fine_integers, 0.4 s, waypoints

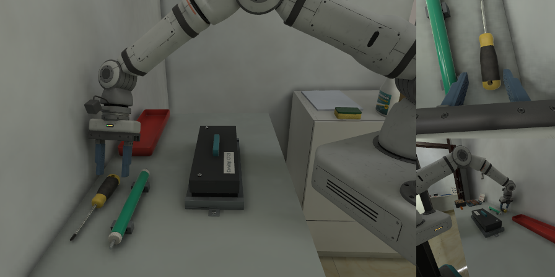R 339 636 51, -36 24 -90, 56 83 0, 54. Base. Camera -322 661 422, 84 -35 -43, -39 -92 -2
33900,63581,5097,-7989,-25923,-1745,5435,0,0,0

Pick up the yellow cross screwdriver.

33851,63743,1108,-7994,-25920,-1738,5441,12,0,0
